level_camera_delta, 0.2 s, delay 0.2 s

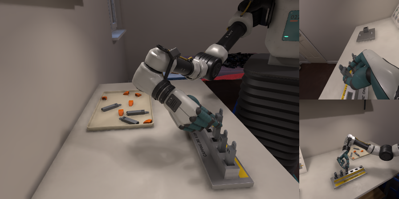R 163 258 384, 85 53 3, 4 -1 -100, 5, tips 15 33 124, 16 60 125, 7 45 63, -10 43 56, -22 42 51. Base. Camera 366, -2 44 90, 100 4 0

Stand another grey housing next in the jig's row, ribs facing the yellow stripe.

R500522499500500500495t501508498i501491497m500500500r500500500l501499500 B500500500
